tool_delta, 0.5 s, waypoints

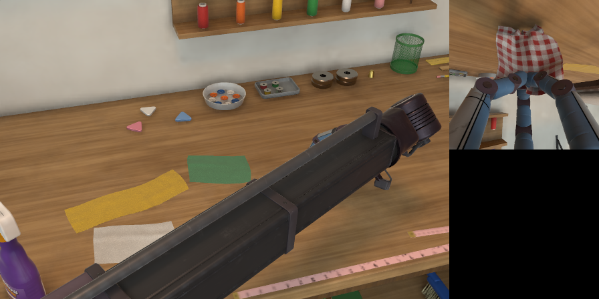R 190 673 843, -51 73 45, -85 -34 -41, 0, tips 0 -3 146, 3 7 147, -10 5 147. Camera 1580, 0 60 80, 100 0 0

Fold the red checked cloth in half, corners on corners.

R555469486512521500545t500529477i466476463m537480466
